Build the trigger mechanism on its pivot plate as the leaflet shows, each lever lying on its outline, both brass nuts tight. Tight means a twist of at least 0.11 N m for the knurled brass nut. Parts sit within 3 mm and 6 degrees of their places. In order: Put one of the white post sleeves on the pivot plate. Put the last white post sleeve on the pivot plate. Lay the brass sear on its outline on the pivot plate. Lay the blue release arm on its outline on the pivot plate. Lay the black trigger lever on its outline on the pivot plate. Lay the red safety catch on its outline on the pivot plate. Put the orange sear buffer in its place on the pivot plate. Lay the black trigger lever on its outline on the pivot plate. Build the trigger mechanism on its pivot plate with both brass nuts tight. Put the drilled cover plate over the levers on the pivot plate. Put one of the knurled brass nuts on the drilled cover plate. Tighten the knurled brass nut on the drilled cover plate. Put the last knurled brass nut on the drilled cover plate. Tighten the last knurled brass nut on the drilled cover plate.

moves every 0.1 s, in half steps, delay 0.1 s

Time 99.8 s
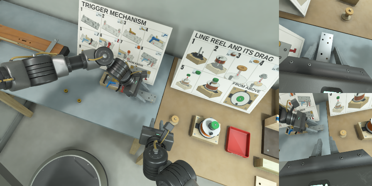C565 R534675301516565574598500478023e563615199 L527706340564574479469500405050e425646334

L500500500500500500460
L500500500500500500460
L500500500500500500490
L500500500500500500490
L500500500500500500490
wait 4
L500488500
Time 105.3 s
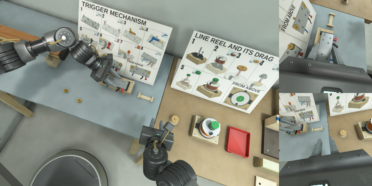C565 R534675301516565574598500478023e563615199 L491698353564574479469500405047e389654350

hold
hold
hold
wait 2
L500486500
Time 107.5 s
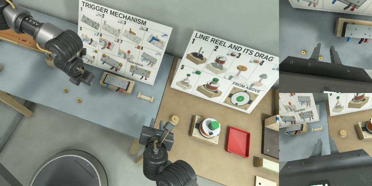C565 R534675301516565574598500478023e563615199 L454693349506598517595500468031e401607366

L449508492488424503500e498450506
L454508491488424502500e493454506
L454508491489424500500e491458507
L454508491490424498500e476482510
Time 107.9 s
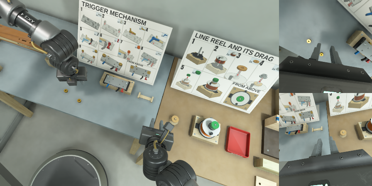C565 R534675301516565575598500478023e563615199 L444695347498599510598500521031e399597367

L455510489491426496500e460506513
L455514488491424496500e453520515
L455516489493426495500e449524513
L459518489493430495500e450526511
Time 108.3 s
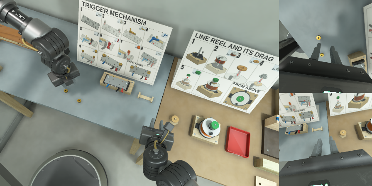C565 R534675301516565574598500479023e563615199 L435697345498600503574500567031e391600370

L465520490495438496500e452526510
L475524492497456497500e467526506
L484522496499476497500e481516503
L493520497498490499500e491514501
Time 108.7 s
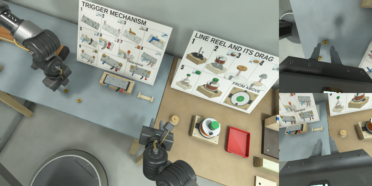C565 R534675301516565574598500478023e563615199 L430702344500600501548500588031e384604371

L498516499e498512499
L502510501
L500506500
hold
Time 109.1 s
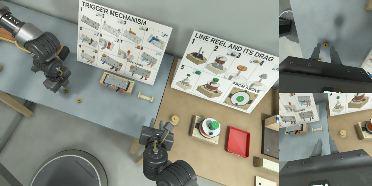C565 R534675301516565574598500478023e563615199 L429704344500600500547500588031e383606371

L500502500
hold
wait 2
L500504500
L500508500
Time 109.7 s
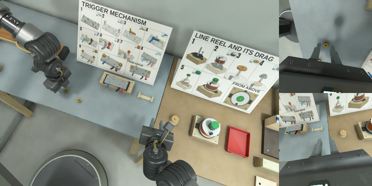C565 R534675301516565574598500478023e563615199 L429705344500600500547500588031e383607371

L500516500
L499522502
L499520502
L500514500
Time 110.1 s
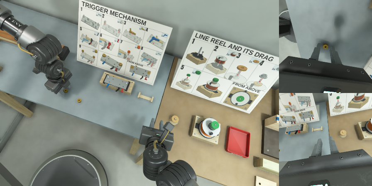C565 R534675301516565574598500478023e563615199 L429709344500600500547500588031e383609370

hold
hold
hold
L498500499500500500469
hold
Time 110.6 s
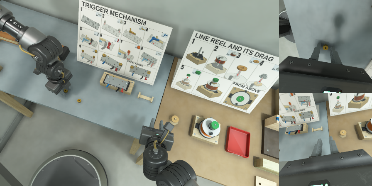C565 R534675301516565574598500478023e563615199 L429709344500600500547500588031e384610370

hold
hold
hold
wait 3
L500486500
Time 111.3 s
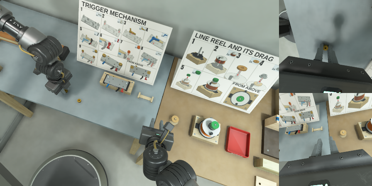C565 R534675301516565574598500478023e563615199 L429709344500600500547500588016e383610370

L506472502
L525454508
L550444515
L579444523
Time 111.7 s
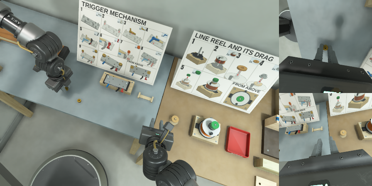C565 R534675301516565574598500478023e563615199 L434701345500600500547500588016e386605370

L596452530e574460484
L603462533
L607468534
L608474532
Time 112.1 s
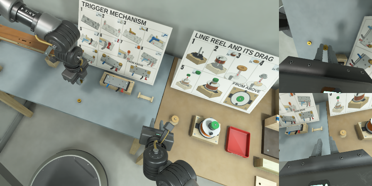C565 R534675301516565574598500478023e563615199 L454693352499600499547501588016e402598366

L607476534
L603482533
L590490527
L563504520
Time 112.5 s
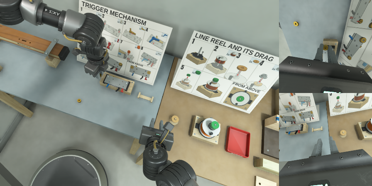C565 R534675301516565574598500478023e563615199 L475689358499600499547501588016e419597357

L536514513
L512518507
L501514503
L497510501
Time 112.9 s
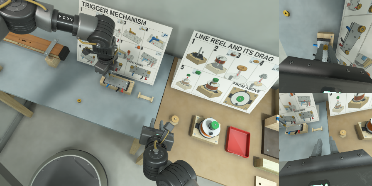C565 R534675301516565574598500478023e563615199 L480692359500600500547500588016e424599354

L500506500
L500504500
hold
hold
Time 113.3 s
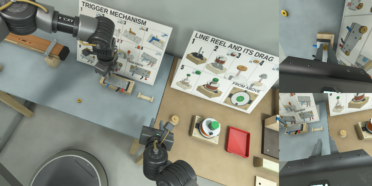C565 R534675301516565574598500478023e563615199 L480693359500600500547500588016e424600354

hold
hold
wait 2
L498502499
L497504501
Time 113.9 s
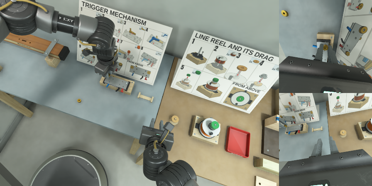C565 R534675301516565574598500478023e563615199 L480693359500600500547500588016e424600354

L497506501
L499504502
L500504500
L500504500
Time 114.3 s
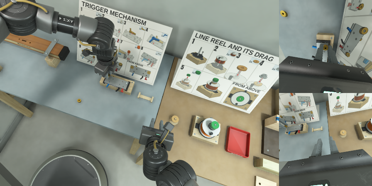C565 R534675301516565574598500478023e563615199 L479694360500600500547500588016e424601354

hold
L498502499
L498502499
L500504500
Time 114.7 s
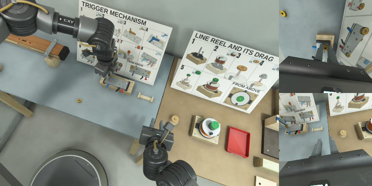C565 R534675301516565574598500478023e563615199 L479695360500600500547500588016e424601354

L500508500
L501510498
hold
hold
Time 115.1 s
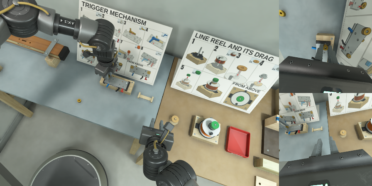C565 R534675301516565574598500478023e563615199 L479696360500600500547500588016e424602353

L500500500
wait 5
L500500500500544500505
L500500500501588498500
L500500500501612498500
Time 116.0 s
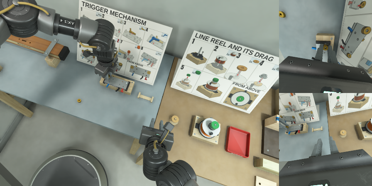C565 R534675301516565574598500478023e563615199 L479696360500600500563500578016e424600353

L498500499500612500500
L498500499500612500500
L498500499500614500500
L498500499500614500500
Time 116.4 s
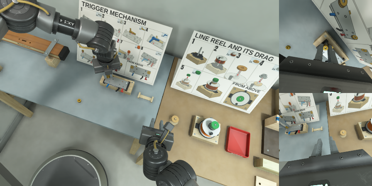C565 R534675301516565574598500478023e563615199 L479696360500600500599500510016e426596352

L498500499500614500500e505490498
L498500499500612500500e502498501
L498500499500614500500e499502502
L498500499501614498500e497498501
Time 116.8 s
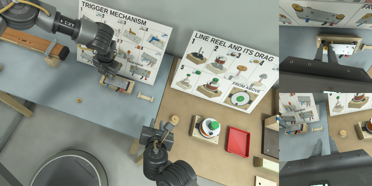C565 R534675301516565574598500478023e563615199 L479696360500600500577500437016e427594351

L498498499501614498500e496500500
L498498499500612500500e499502502
L498500499500612500500e500502496
L498500499500614500500e501498498
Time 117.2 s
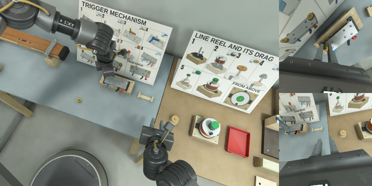C565 R534675301516565574598500478023e563615199 L479696360500600500499500400016e426594352

L498498499500614500500e499500502
L498498499500612500500e499500502
L498498499500604500514
L498498499500570500507e502496494
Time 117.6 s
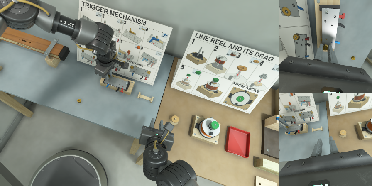C565 R534675301516565574598500478023e563615199 L479696360500600500435500424016e427594351

L500498500500524500500
L500500500500462500500
L499502502500416500500
L499500502500394500500
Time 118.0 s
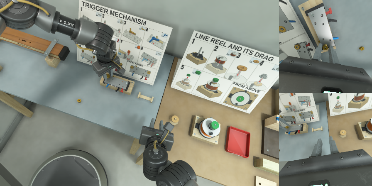C565 R534675300516565574598500478023e563615199 L479696359500600500433500426023e426596352

L499498502500392500500
L500500500500418500500
L501500498500444500500
L501500498500460500500
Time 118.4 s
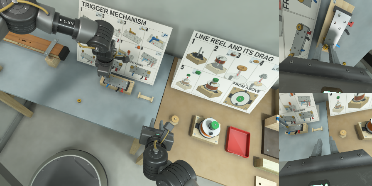C565 R534675301516565574598500478023e563615199 L479696360500600500492500400023e424600353

L500500500500462500500
L500500500500464500500
L500500500500460500500
L500500500500434500500
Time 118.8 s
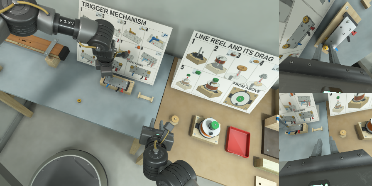C565 R534675301516565574598500478023e563615199 L479696360500600500519500402023e424602353

L500500500500408500500e497512501
L497500501500392500500e497508503
L498500499500390500500e499502502
L498500499500388500500e497502501
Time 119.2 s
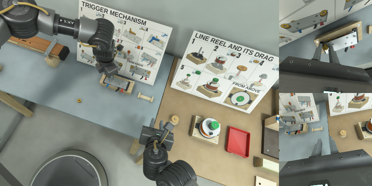C565 R534675301516565574598500478023e563615199 L479696360500600500574500433023e423604354

L500498500500388500500e500500500
L500500500500386500500e503496499
L500500500499388502500
L500500500500388500500e504498500
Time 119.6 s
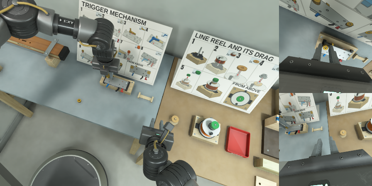C565 R534675301516565574598500478023e563615199 L479696360500600500599500514023e423604354

L500500500500388500500e500500500
L500498500500388500500e500496500
L498500499500388500500e500500500
L498500499500388500500e502500501
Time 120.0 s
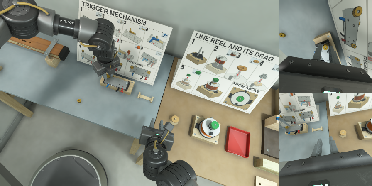C565 R534675301516565574598500478023e563615199 L479696360500600500560500580023e423604354

L500500500500388500500e498504499
L499500502498388499500e499498502
L500500500498388499500e502494501
L500500500500388500500
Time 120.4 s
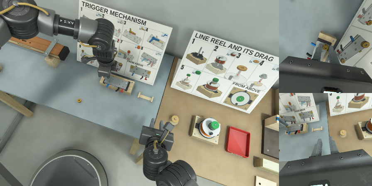C565 R534675301516565574598500478023e563615199 L479696360500600500486500599023e423603354

L500500500500394500489e498500499
L498500499500430500500
L500498500500478500500
L498498499500538500500
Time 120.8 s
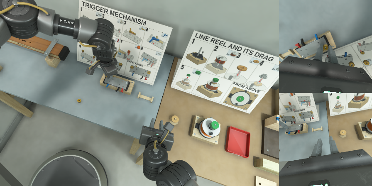C565 R534675301516565574598500478023e563615199 L479696360500600500440500580017e423604354

L500498500500582500500
L500498500500606500494e507468494
L498498499500612500500
L498498499500614500500
